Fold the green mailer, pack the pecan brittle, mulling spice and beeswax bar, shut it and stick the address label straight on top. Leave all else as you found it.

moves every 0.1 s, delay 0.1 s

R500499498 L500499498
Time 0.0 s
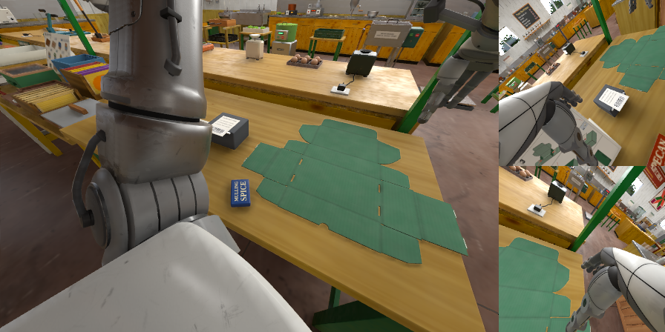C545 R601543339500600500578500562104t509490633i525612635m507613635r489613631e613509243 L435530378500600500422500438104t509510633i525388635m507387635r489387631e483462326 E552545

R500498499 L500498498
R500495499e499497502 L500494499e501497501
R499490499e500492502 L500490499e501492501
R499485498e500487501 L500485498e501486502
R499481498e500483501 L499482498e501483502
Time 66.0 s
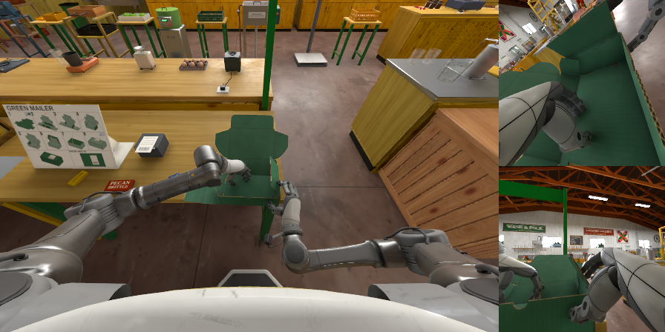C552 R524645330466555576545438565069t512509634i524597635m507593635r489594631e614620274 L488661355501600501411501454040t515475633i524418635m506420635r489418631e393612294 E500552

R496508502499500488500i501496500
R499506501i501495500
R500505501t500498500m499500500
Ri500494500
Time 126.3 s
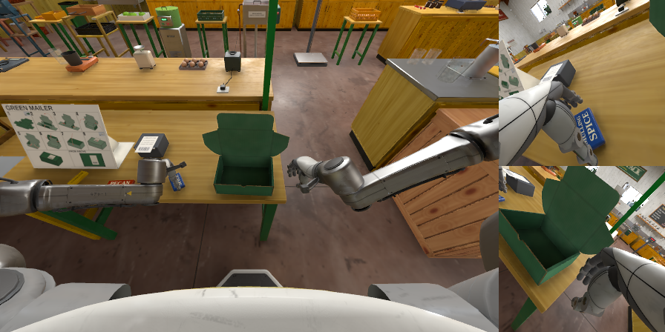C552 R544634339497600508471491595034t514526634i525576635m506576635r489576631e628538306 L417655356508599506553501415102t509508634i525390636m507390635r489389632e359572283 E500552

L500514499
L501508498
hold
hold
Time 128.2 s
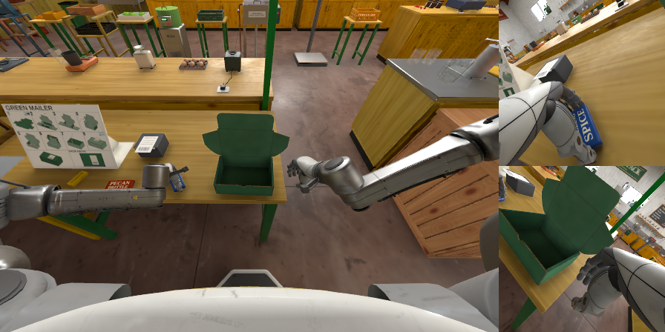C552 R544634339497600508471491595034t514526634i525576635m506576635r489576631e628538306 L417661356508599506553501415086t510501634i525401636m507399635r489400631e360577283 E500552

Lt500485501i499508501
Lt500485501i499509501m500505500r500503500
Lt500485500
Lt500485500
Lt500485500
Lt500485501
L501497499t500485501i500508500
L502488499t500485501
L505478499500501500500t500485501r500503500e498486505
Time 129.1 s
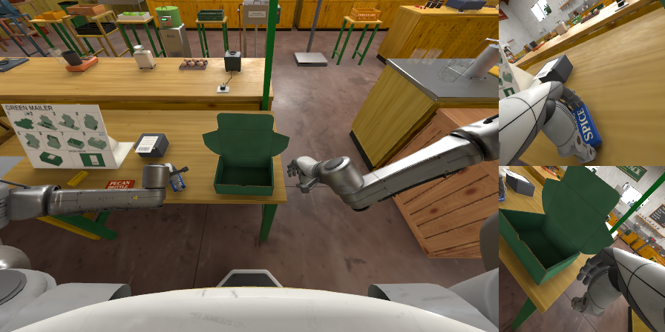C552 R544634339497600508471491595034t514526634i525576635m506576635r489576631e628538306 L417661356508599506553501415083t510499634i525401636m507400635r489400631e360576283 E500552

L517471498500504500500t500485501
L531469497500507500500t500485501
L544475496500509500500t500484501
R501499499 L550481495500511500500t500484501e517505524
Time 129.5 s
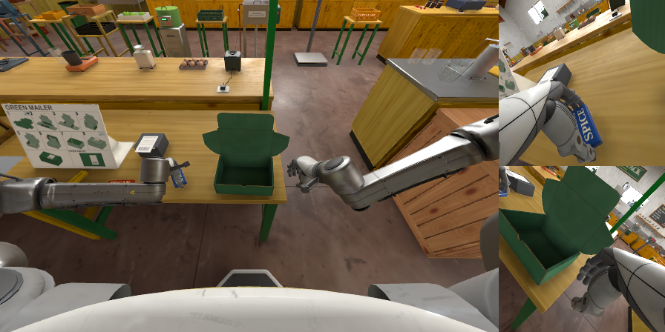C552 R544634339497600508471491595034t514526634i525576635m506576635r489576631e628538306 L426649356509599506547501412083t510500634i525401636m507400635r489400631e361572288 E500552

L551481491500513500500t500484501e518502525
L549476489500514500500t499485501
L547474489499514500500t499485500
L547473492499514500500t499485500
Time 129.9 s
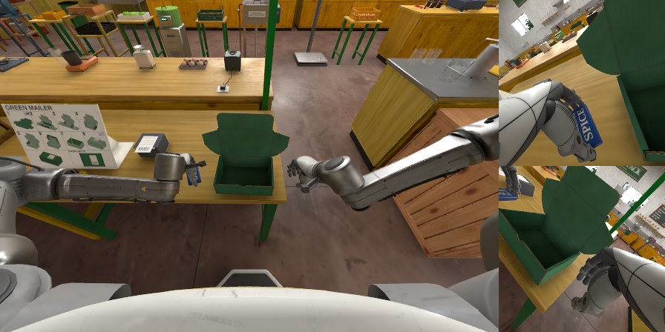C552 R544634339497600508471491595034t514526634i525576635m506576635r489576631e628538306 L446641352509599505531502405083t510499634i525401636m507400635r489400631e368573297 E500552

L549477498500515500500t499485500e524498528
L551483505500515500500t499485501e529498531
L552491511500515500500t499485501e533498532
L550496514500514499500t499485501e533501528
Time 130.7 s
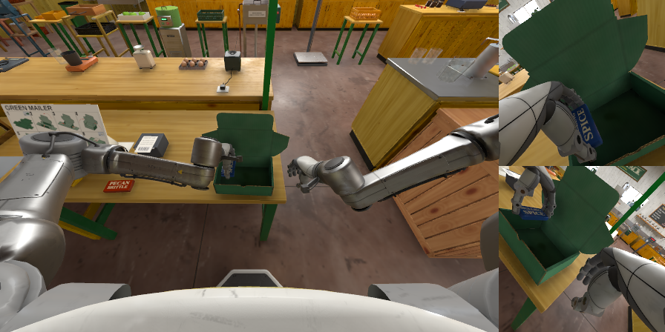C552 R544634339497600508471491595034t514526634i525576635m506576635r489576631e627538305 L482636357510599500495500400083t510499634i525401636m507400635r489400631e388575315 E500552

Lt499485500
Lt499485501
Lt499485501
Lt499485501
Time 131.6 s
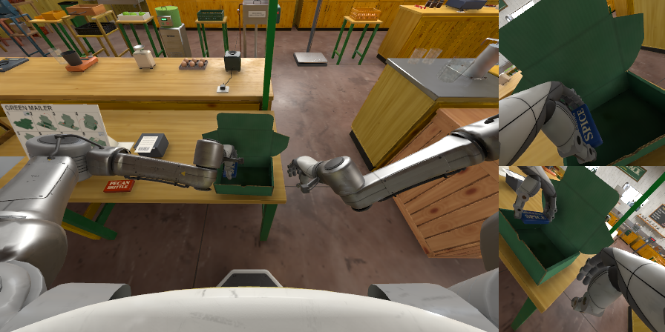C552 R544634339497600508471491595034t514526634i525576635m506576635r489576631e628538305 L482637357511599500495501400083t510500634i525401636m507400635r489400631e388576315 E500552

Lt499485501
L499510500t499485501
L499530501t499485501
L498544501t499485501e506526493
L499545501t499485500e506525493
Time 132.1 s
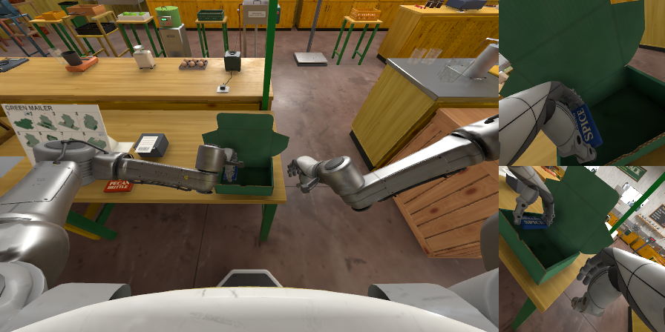C552 R544634339497600508471491595034t514526634i525576635m506576635r489576631e628538306 L482648358510599500495500400083t510500634i525401636m507401635r489400631e389582313 E500552

L499537500t499485500
L500527498t499485500
L500515498t499485501
L499506499t499485501
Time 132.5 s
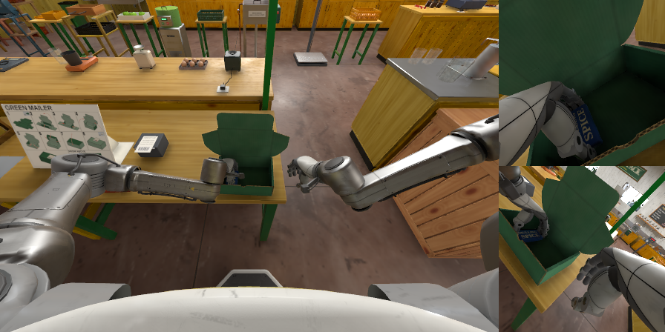C552 R544633339497600508471491595034t514526634i525576635m506576635r489576631e628538305 L481660358511599500495501400083t510500634i525401636m507401635r489400631e391589310 E500552

Lt499485501
Lt499485501r500503501
Lt499485501
Lt499492500i499504500m500502500r500502500
Lt500500499i500501500m500501500r500500499
Lt500501500i500499500m500499500r500499499
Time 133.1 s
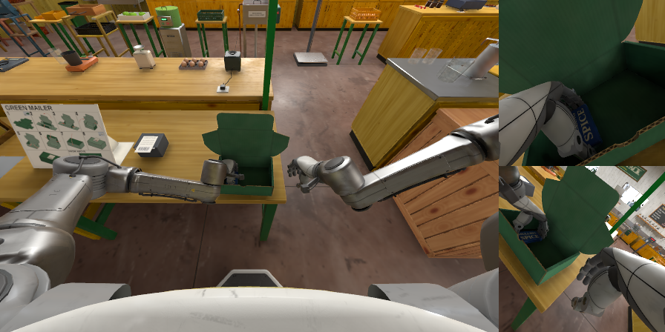C552 R544633339497600508471491595034t514526634i525576635m506576635r489576631e628538305 L481660358511599500495501400084t510501633i525401635m507401635r489400631e391589310 E500552

hold
Lt500500501i500498500m500498500r500498500
Lm500498500
Lt499503500i500496500m500496500r500496500
hold
Lt500502500i500496500m500496500r500496500
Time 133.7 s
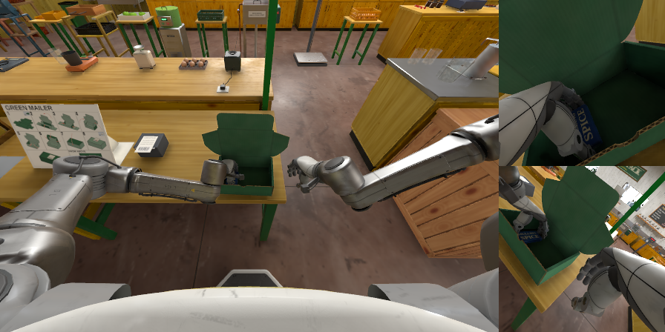C552 R544633339497600508471491595034t514526634i525576635m506576635r489576631e628538306 L481660358511599500495501400091t510504634i525397636m507396635r489396631e391589310 E500552

Lt500499500
Lt500499500
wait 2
R514502494501496501500 L500481499
R528504488503493501500 L500461499e495476509
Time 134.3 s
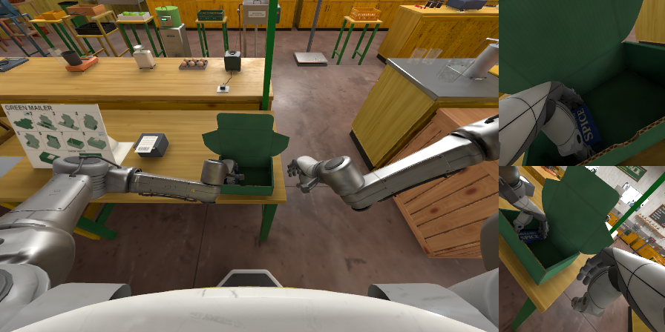C552 R544633339497600508470491595034t514526634i525576635m506576635r489576631e630538303 L481660358511599500495501400094t510504634i525394635m507394635r489394631e390588311 E500552

R540503480503492502500 L500446498e493466512
R543501475502494502500 L500443498e494463512
R544499473502495501500e534496438 L498441498500501501500
R542498473502495500500 L496441498499501501500
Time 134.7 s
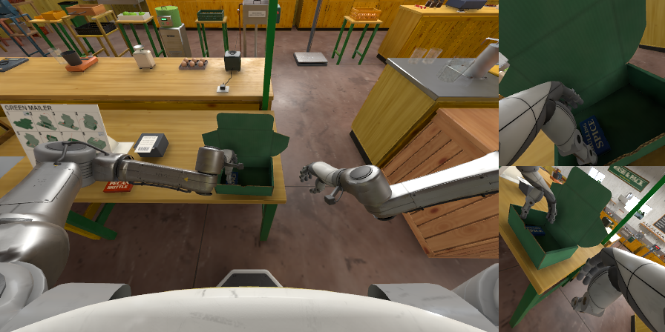C552 R560635331494599512461487591034t514526634i525576635m506576635r489576631e644537281 L481639358511599501495501400094t510504634i525394636m507394635r489394631e387574315 E500552

R542498473502495501500 L494441497499500501500
R541497474502495501500 L492444495499500501500
R539497475502495501500 L484455490498500503500e488462498
R535497479501495501500 L475470486497500504500
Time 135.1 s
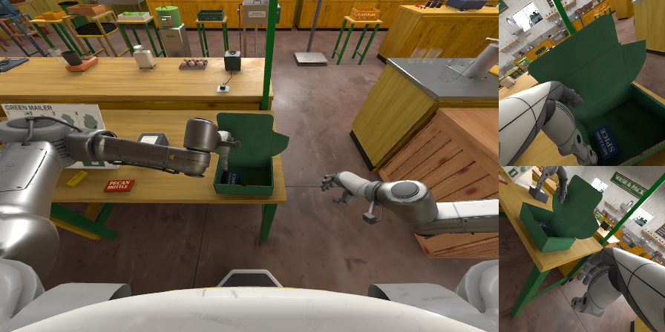C552 R577634321492599515455483588034t514526634i525576635m506576635r489576631e652532256 L479615356509600500495500400094t510504634i525394636m507393635r489394631e383559316 E500552

R522499486500497500500 L465495491497499505500
L457514500499499506500
L452513510505498505500
L451505514510498503500e471498470
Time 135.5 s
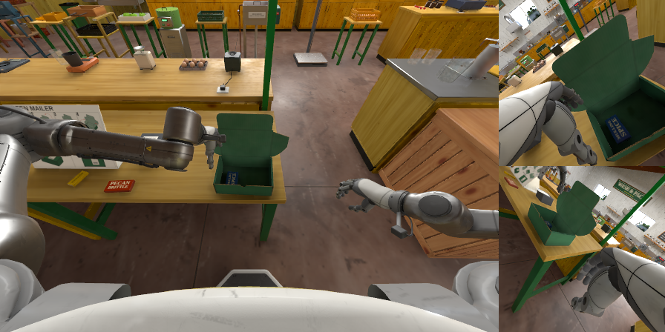C552 R585634316492598515451482586034t514526634i525576635m506576635r489576631e652530250 L463615355502600498496498400094t510504634i525394636m507393635r489394631e372556308 E500552

L457508507513498501500
L465520497513498500500
L477538493509499500500
L488551496505499500500e497536487
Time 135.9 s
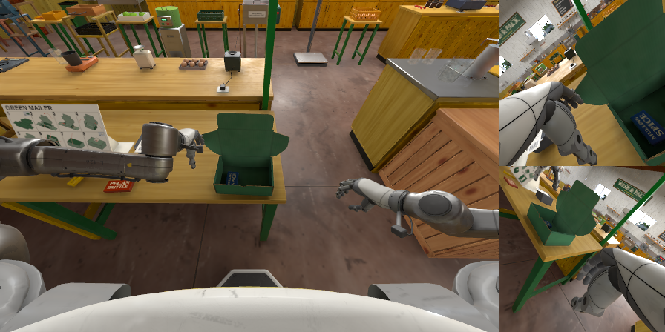C552 R585634316491598515451483586034t514526634i525576635m506576635r489576631e652529249 L449619358500599513499513401094t510504634i525394636m507393635r489394631e364558297 E500552

L496555499e504535495
L499549499e506531497
L499530498
L499510498
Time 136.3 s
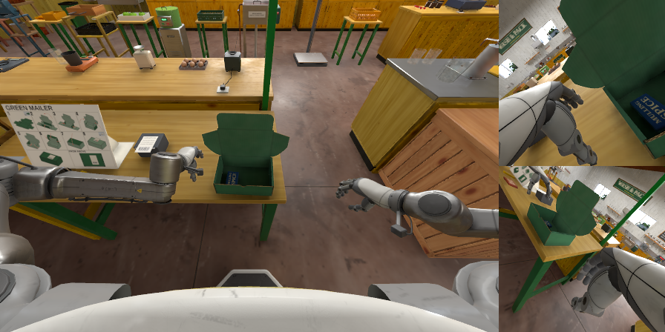C552 R585634316491599515451483586034t514526634i525576635m506576635r489576631e652529249 L445641357500599517499517401094t510504634i525394636m507393635r489394631e364573293 E500552

hold
R500499499
hold
B502505504
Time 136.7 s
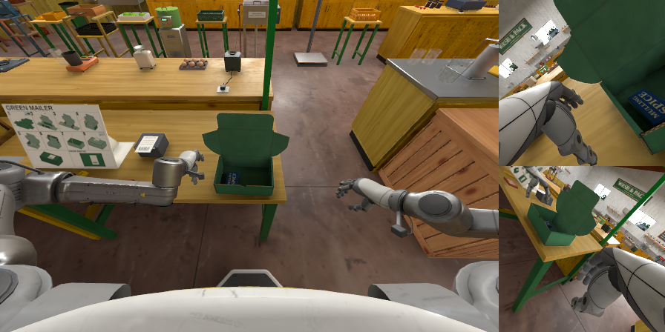C552 R585634317491598515452483586034t514526634i525576635m506576635r489576631e652529249 L445642357500598517499517402094t510504634i525394636m507393635r489394631e364574293 E500552

B504514512
B507526522
B510536531
B513545538
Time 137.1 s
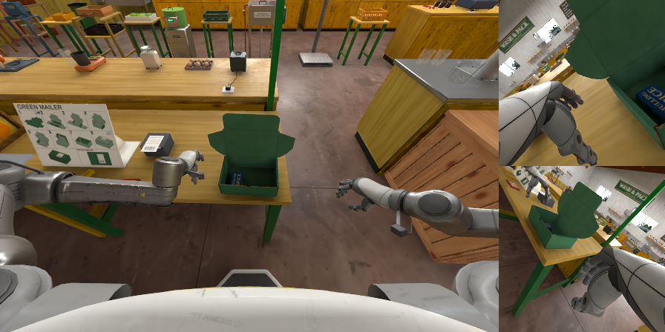C552 R584634317491598515452482586034t514526634i525576635m506576635r489576631e650529250 L444642357500598517499517402094t510504634i525394636m507393635r489394631e362573293 E500552

B515552545
B516559550
B516564555
B517567557
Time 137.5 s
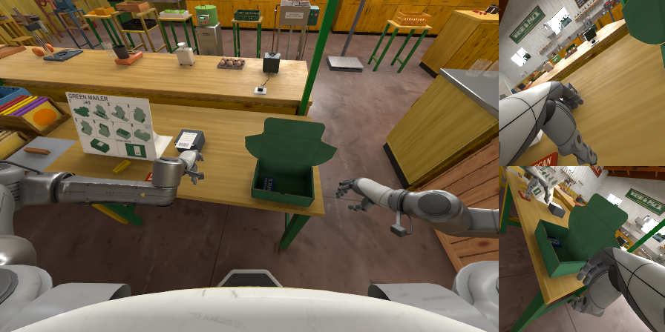C552 R585634316491598515451483586034t514526634i525576635m506576635r489576631e647529253 L445642357500599517499517401094t510504634i525394636m507393635r489394631e359573290 E500552

B517568559
B518568558
B517566556
B516561552
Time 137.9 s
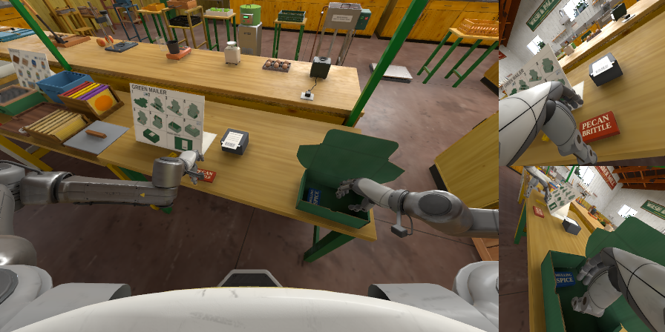C552 R585633316491599515451483586034t514526634i525576635m506576635r489576631e649529253 L445642357500598517499517402094t510504634i525394636m507393635r489394631e360573291 E500552

B514555548
B513548542
B511540534
B509530526
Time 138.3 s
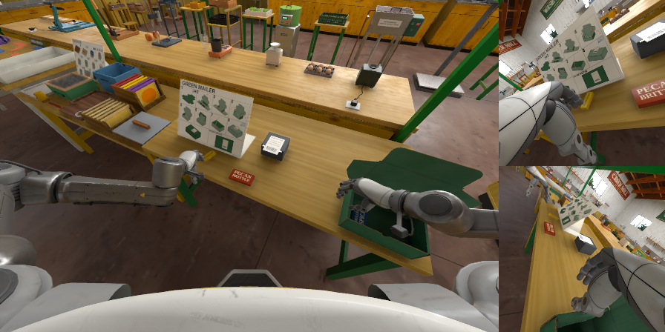C552 R586633316492599515451483586034t514526634i525576635m506576635r489576631e651529251 L446642357501598517499517402094t510504634i525394636m507393635r489394631e363573291 E500552

B506519517
B503509508
hold
R503500498
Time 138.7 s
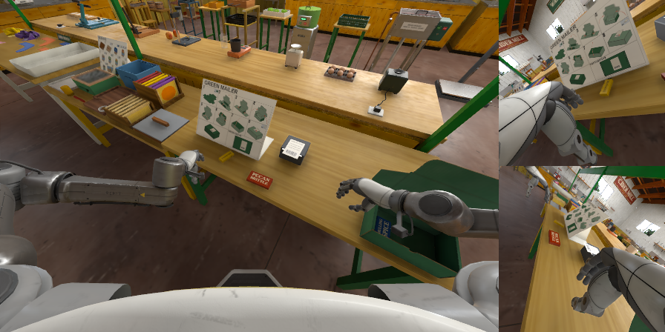C552 R586633316492599515451483586034t514526634i525576635m506576635r489576631e654529249 L446643357501599517499517401094t510504634i525394636m507393635r489394631e366573292 E500552

hold
hold
hold
hold
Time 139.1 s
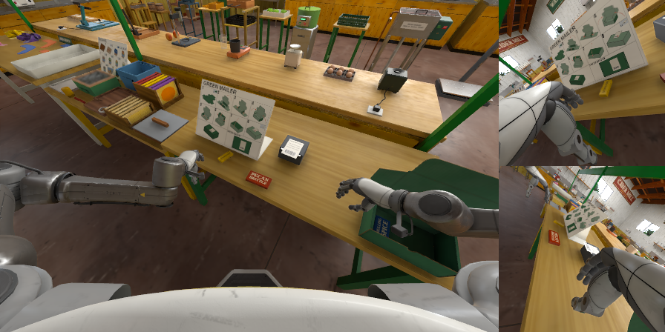C552 R585634317491598515452483586034t514526634i525576635m506576635r489576631e652529249 L445642357500598517499517402094t510504634i525394636m507393635r489394631e364573293 E500552

hold
hold
L503488503500497499500t500498500i500503500m500503500r500504500
L507482509499494499500t501494500i500506500m500507500r500508500
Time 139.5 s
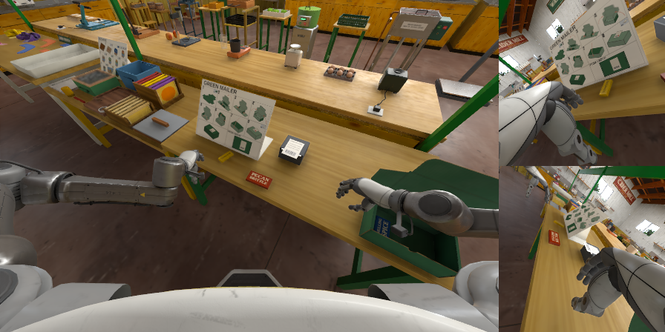C552 R585633316491598515452483586034t514526634i525576635m506576635r489576631e652529249 L445642357500598517499517402094t510504634i525394636m507393635r489394631e364573293 E500552

L514495518498489498500t501491500i500509500m500509500r500510500
L519515524498485497500t502490500i500510500m500510500r500511500
L523522529498483496500t502490500i500510500m500510500r500511500e538527529
L524517531498483497500t502490500i500510500m500511500r500506500e540522529
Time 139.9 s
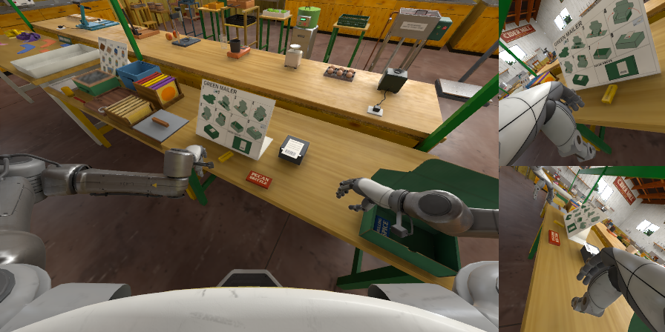C552 R585634317491598515452483586034t514526634i525576635m506576635r489576631e652529249 L452643365501599515517514403072t511493634i525406636m507405635r489407631e376580303 E500552

L525507532498483497500t499500500i500501500m500501500r499503500e542516529
L526500532498483497500t500491500i500505500m500503500r499504500e543513528
L526497531498483497500t500500499i500502500r500501500e543510526
L525497527498483496500t501497500i500504500m500505500r500503500e542509522
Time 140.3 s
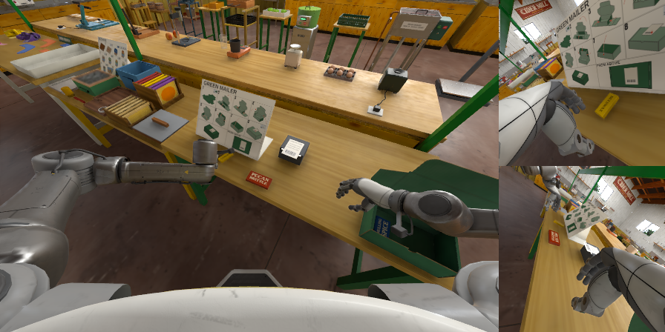C552 R585634316491598515452483586034t514526634i525576635m506576635r489576631e652529249 L461646377503599512538510408060t512487634i525411636m507410635r488412631e388584312 E500551

L523499522499484496500t500496500i500503500m500502500e541508518
L521501517498484497500t501481498i499510499m500504499
L517502516498484497500t500499500i500501500m500501500
L512502516498486497500
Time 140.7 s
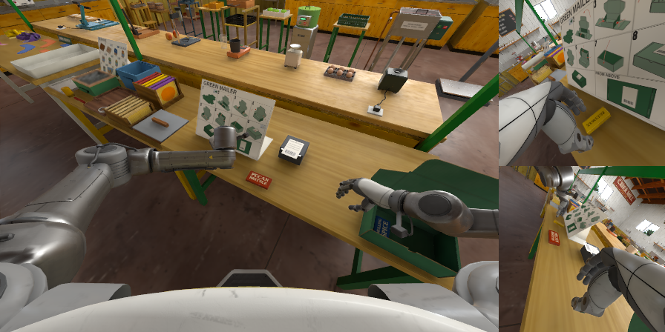C552 R585634316491598515452483586034t514526634i525576635m506576635r489576631e652529249 L472646388506599508561503421040t515474633i524420635m507416635r488415631e408589320 E500552

L506501510500492498500
hold
hold
L498499499500500500500
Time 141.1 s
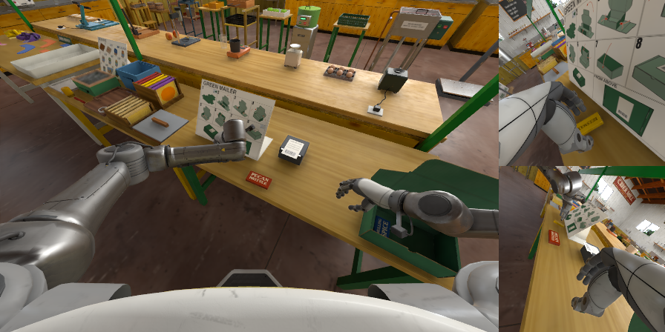C552 R585634316491598515452483586034t514526634i525576635m506576635r489576631e652529249 L474647391507599508569501428051t513483634i525416636m507415635r488415631e412590321 E500552

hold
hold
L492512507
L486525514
